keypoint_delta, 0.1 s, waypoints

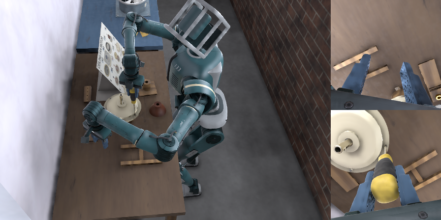R -129 1109 1035, 0 100 -1, 96 -1 -29, 29. L -244 1090 732, 0 100 1, -82 -1 57, 46. Base. Camera 1371, 2 76 64, 100 -3 0

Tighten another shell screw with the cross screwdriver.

R499504501534500503463500497 L499500500 B500500500
